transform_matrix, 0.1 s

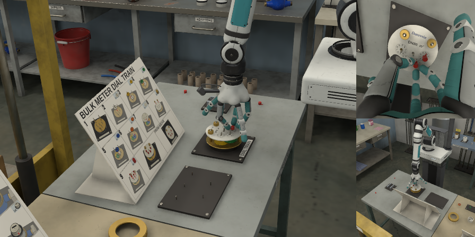R 397 59 81, 0 0 -100, -57 -82 0, 18, tips 0 -17 146, 104 -34 136, 10 13 146, -10 15 146, -104 -34 137. Base. Camera -23 1388 852, 37 -80 -47, -92 -40 -4
matrix: 0.822 -0.570 -0.001 0.397 -0.570 -0.822 -0.003 0.059 0.001 0.003 -1.000 0.081; gripper: 0.018; thumb: 0.000 -0.017 0.146; index: 0.104 -0.034 0.136; middle: 0.010 0.013 0.146; ring: -0.010 0.015 0.146; little: -0.104 -0.034 0.137
base: 0.000 0.000 0.000

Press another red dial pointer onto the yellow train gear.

matrix: 0.829 -0.559 -0.001 0.400 -0.559 -0.829 -0.003 0.055 0.001 0.003 -1.000 0.093; gripper: 0.019; thumb: 0.000 -0.018 0.146; index: 0.111 -0.036 0.131; little: -0.110 -0.036 0.132
